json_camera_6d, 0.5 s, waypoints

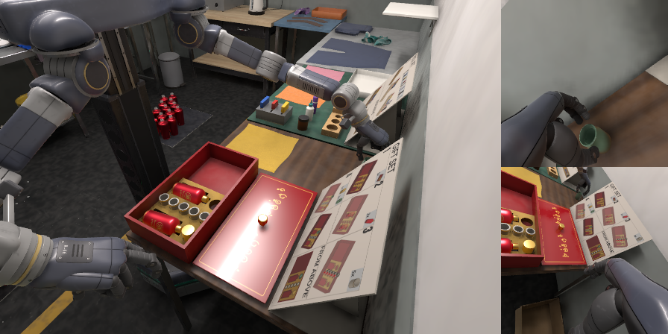R -221 189 434, 1 75 66, 93 -25 27, 96, tips 15 -12 123, 23 106 124, 6 106 125, -10 40 66, -21 39 60. L 410 -26 891, 10 78 62, -88 -23 42, 44, tips 15 -18 124, 23 -77 125, 6 -77 125, -10 -40 66, -22 -39 60. Base. Camera 631, 0 -75 -66
{"right": {"position": [-0.221, 0.189, 0.434], "rotation": [-0.369, -0.615, 0.697, 0.930, -0.249, 0.272], "gripper": 0.096, "thumb": [0.015, -0.012, 0.123], "index": [0.023, 0.106, 0.124], "middle": [0.006, 0.106, 0.125], "ring": [-0.010, 0.040, 0.066], "little": [-0.021, 0.039, 0.060]}, "left": {"position": [0.410, -0.026, 0.891], "rotation": [-0.474, 0.587, -0.656, -0.875, -0.232, 0.425], "gripper": 0.044, "thumb": [0.015, -0.018, 0.124], "index": [0.023, -0.077, 0.125], "middle": [0.006, -0.077, 0.125], "ring": [-0.010, -0.040, 0.066], "little": [-0.022, -0.039, 0.060]}, "base": [0.000, 0.000, 0.000]}

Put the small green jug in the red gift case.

{"right": {"position": [-0.222, 0.189, 0.434], "rotation": [-0.369, -0.614, 0.698, 0.929, -0.249, 0.272], "gripper": 0.096, "thumb": [0.015, -0.012, 0.123], "index": [0.023, 0.106, 0.124], "middle": [0.006, 0.106, 0.125], "ring": [-0.010, 0.040, 0.067], "little": [-0.021, 0.040, 0.060]}, "left": {"position": [0.410, -0.024, 0.894], "rotation": [-0.474, 0.587, -0.657, -0.875, -0.232, 0.424], "gripper": 0.032, "thumb": [0.015, -0.024, 0.124], "index": [0.023, -0.070, 0.126], "middle": [0.006, -0.070, 0.126], "ring": [-0.010, -0.040, 0.067], "little": [-0.021, -0.039, 0.060]}, "base": [0.000, 0.000, 0.000]}
